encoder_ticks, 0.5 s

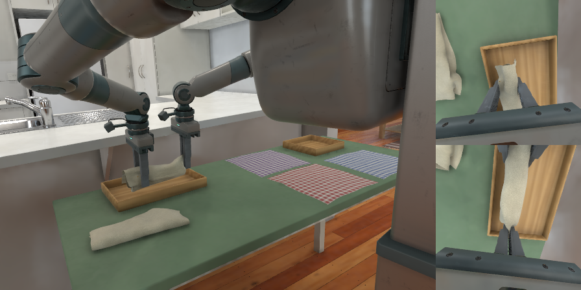R joints 80 22 -105 79 79 -68 -23, 690 -120 79, 9 -1 -100, 99 -11 9, 4. L joints 78 13 -103 69 79 -67 -36, 706 47 63, 9 -1 -100, 99 -11 9, 41. Torso joints 739. Base. Camera -175 437 413, 75 -61 -25, -64 -76 -5
2962,2298,855,2947,2944,1271,1790,4,2933,2193,872,2832,2952,1280,1635,41,739,0,0,2048

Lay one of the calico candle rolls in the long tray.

2949,2248,873,2806,2957,1284,1700,0,2924,2140,884,2672,2980,1300,1530,33,738,0,0,2048
